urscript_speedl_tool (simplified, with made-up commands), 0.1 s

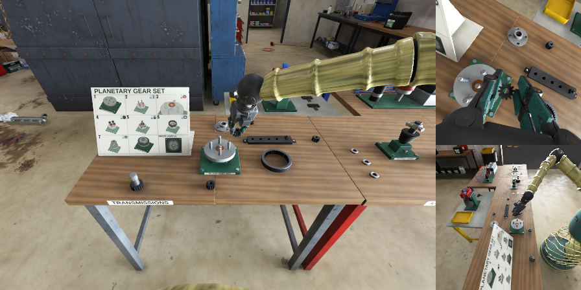R 76 430 633, -10 88 47, 98 0 21, 32. Base. Camera 1449, 0 64 77, 100 0 0

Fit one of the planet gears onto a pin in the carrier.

speedl(in_tool([-0.081, -0.202, -0.059, 0.08, 0.02, -0.16]), a=5)
rq_move(254)
set_base([0.000, 0.000, 0.00])
